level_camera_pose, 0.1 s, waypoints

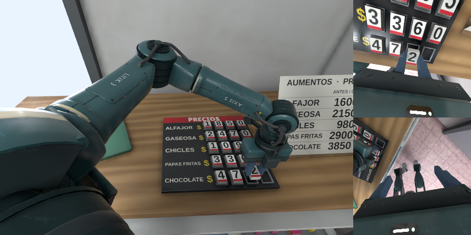R 335 233 113, 0 100 0, 76 0 -64, 110. L 232 450 288, 2 100 0, 100 -2 4, 27. Base. Head 40 40. Camera 507, 0 64 77, 100 0 0
R584558278500600500576500436110 L558612322502600500600498504027 B500500500 E500500

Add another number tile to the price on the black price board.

L557617323502600500600498505000 B500500501 E498500
